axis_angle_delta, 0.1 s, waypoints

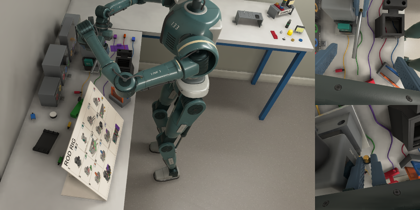R 451 -166 118, 11 39 -91, -95 30 1, 13. L 464 -27 252, -16 -43 -89, -94 35 0, 106. Base. Camera 401 1108 1226, -15 -62 -77, -99 12 10

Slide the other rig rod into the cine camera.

right position: 0.6 0.2 -0.3; rotation: -0.50 0.86 -0.14 0.5; gripper: 0.0
left position: 0.1 0.0 -0.1; rotation: 0.54 -0.51 0.67 0.2
base: 0.0 -0.1 0.0
